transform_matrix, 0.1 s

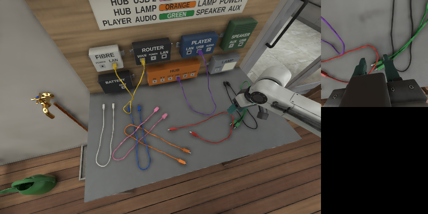R 740 -251 71, 10 0 -99, 1 -100 0, 45. Base. Head -14 57. Camera 510 178 602, 53 -13 -84, -24 -97 0
matrix: 0.995 0.008 0.104 0.740 0.007 -1.000 0.003 -0.251 0.104 -0.002 -0.995 0.071; gripper: 0.045
base: 0.000 0.000 0.000
head: -0.244 0.995

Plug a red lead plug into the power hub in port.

matrix: 0.995 0.007 0.104 0.741 0.007 -1.000 0.005 -0.250 0.104 -0.004 -0.995 0.078
